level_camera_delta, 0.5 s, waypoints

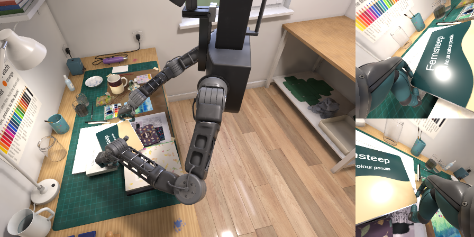R -345 884 779, 1 100 0, -97 1 24, 13, tips 16 27 107, 17 66 108, 6 45 63, -10 43 55. L -385 883 488, 1 100 -1, 98 -1 -22, 20, tips 15 -23 106, 17 -70 108, 6 -45 63, -10 -43 55. Base. Camera 1678, -3 75 67, 100 5 0

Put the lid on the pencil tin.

R501500496500500500513t499490501i499511500m500499503r500498503 L502501504500500500511t498508501i499491499m500501503r500501503
